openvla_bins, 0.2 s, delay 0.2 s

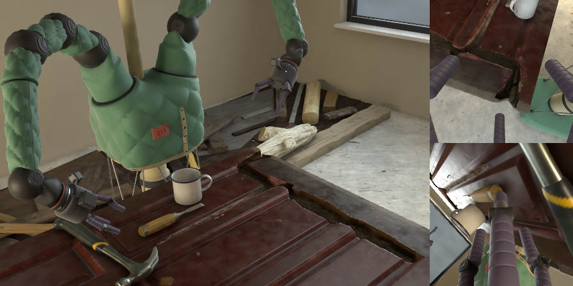R -255 195 1200, 65 44 62, -48 87 -11, 54. L 174 -116 1530, -42 84 -34, -90 -42 8, 102. Camera 1575, -7 -89 -44

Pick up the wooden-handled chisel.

156 125 143 128 126 127 136 128 128 128 128 128 128 255
